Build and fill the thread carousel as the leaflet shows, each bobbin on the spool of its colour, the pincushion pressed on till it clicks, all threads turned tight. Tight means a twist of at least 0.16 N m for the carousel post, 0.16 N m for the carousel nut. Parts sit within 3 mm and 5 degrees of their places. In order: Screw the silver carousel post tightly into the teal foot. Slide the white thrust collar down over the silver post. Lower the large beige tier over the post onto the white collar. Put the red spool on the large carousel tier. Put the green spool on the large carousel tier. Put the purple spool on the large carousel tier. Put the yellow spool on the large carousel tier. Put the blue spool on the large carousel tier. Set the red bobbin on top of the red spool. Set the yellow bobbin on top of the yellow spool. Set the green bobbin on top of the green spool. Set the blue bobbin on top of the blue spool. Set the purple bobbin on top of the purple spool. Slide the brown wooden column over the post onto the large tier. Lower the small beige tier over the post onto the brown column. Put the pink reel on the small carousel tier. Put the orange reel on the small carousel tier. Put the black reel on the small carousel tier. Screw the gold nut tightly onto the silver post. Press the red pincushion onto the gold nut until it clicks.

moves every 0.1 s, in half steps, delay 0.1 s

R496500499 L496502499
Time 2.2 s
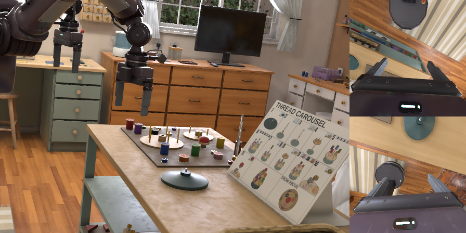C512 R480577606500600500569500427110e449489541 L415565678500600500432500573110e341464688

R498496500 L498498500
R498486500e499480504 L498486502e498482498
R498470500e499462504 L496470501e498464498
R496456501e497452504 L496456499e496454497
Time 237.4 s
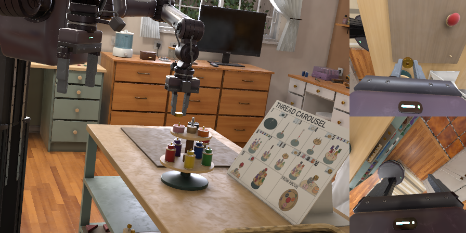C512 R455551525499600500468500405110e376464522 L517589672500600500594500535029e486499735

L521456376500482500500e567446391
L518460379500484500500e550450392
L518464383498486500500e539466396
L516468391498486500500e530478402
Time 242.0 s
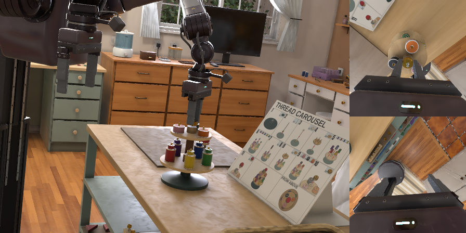C512 R454551525499600500468500405110e376464522 L526585626500600500436501423029e500480686

L495504497500612500500e505514503
L495504497500612500500e506514501
L494504499500612500500e505514503
L494502499500612500500e505512503
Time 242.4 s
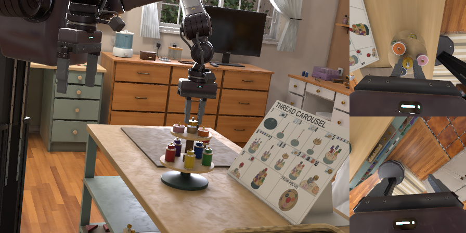C512 R455551525499600500468500405110e376464522 L526585626501600500400501496029e500481687

L494502499500612500500e504510501
L494502499502612500500e502508498
L494502499502610500500
L494502499500610500500e499496494
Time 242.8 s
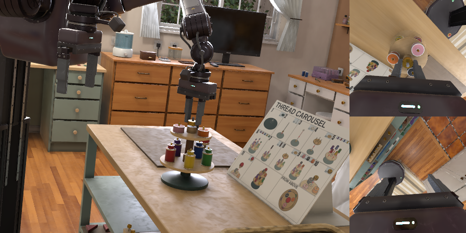C512 R455551525499600500468500405110e376464522 L526585626501600500431501572029e500480687

L494502499500602500510
L496502499502564500500
hold
hold
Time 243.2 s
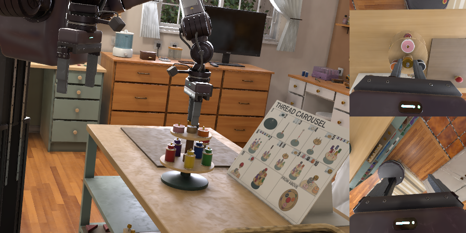C512 R455551525499600500468500405110e376464522 L526585626500600500473500596039e499477685

L496500497500500500500
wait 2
L495500497500452500500
L495500497500406500500
L494504499500390500500
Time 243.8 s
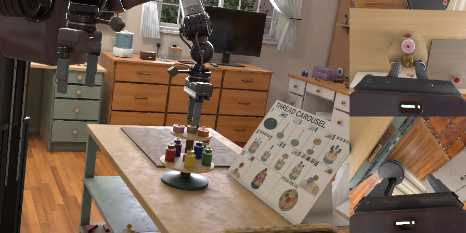C512 R454551525499600500468500405110e376464522 L526585625500600500451500587039e500480687

L494502499500388500500
L494502499500388500500
L495502497500390500500
L495502497500390500500e509532506
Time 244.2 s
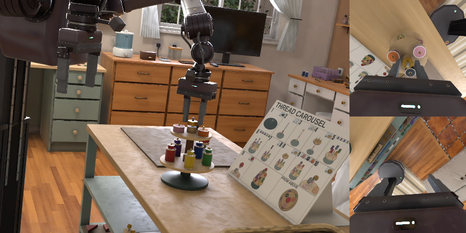C512 R455551525499600500468500405110e376464522 L526585626500600500402500522039e502487689

L495500497502388500500
L495500497502388500500
L496502497500390500500e504516501
L496502499500390498500e502508500
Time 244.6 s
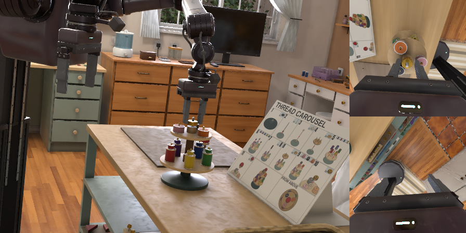C512 R455551525499600500468500405110e376464522 L526585625500600500419500441039e503490690

L494500499500390498500e502508500
L495502497500388500500e502508500
L496502497500388500500e502508498
L496500497500390500500e501502496
